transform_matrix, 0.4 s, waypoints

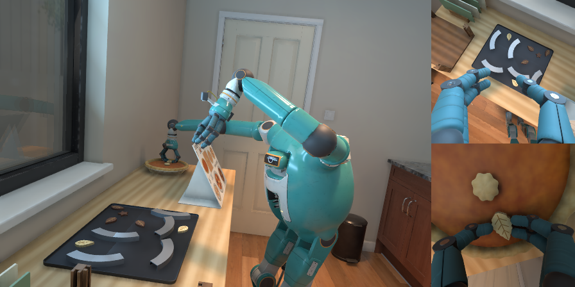R 470 -668 39, 2 -2 -100, 73 -68 3, 27, tips 0 -24 129, 12 20 131, -12 20 131. L 577 242 345, 54 2 -84, 1 -100 -1, 44, tips 0 31 146, 12 -30 146, -12 -30 146. Base. Camera 852 1122 496, -35 -92 -17, -94 33 10
right matrix: 0.679 0.734 0.022 0.470 0.734 -0.679 -0.016 -0.668 0.003 0.027 -1.000 0.039; gripper: 0.027; thumb: 0.000 -0.024 0.129; index: 0.012 0.020 0.131; middle: -0.012 0.020 0.131
left matrix: 0.841 0.013 0.542 0.577 0.005 -1.000 0.016 0.242 0.542 -0.011 -0.841 0.345; gripper: 0.044; thumb: 0.000 0.031 0.146; index: 0.012 -0.030 0.146; middle: -0.012 -0.030 0.146
base: 0.000 0.000 0.000

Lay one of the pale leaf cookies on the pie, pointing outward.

right matrix: 0.679 0.734 0.022 0.471 0.734 -0.678 -0.016 -0.668 0.003 0.027 -1.000 0.037; gripper: 0.026
left matrix: 0.840 0.013 0.542 0.577 0.005 -1.000 0.016 0.242 0.542 -0.011 -0.840 0.345; index: 0.012 -0.030 0.147; middle: -0.012 -0.030 0.147
